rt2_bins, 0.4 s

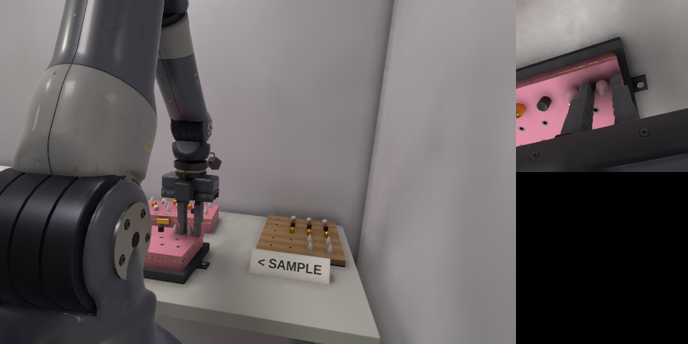R 373 174 922, 1 0 -100, 40 -92 0, 21. Base. Camera -51 -260 1174, 83 52 -19, 54 -84 6

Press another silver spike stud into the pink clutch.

0 128 128 144 128 128 128 210 128 128 128
